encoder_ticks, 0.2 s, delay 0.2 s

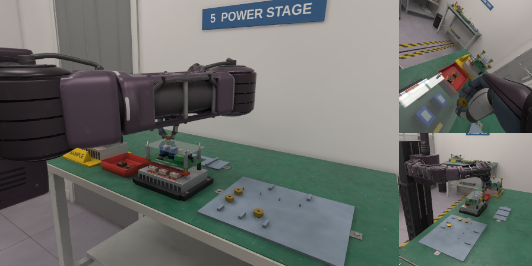R joints 93 21 -89 76 118 -67 -49, 519 39 125, 0 -1 -100, -14 99 -1, 14, tips 13 25 104, 20 51 104, 5 52 104, -8 34 53, -18 33 48. Torso joints 565. Base. Camera -59 -476 324, 80 55 -24, 57 -82 2
3102,2291,1039,2907,3395,1283,1494,14,13,25,104,20,51,104,5,52,104,-8,34,53,-18,33,48,565,0,0,2048

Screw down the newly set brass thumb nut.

3256,2346,831,3177,3033,1545,2356,0,14,44,98,18,43,101,5,42,100,-8,34,50,-17,33,46,566,0,0,2048
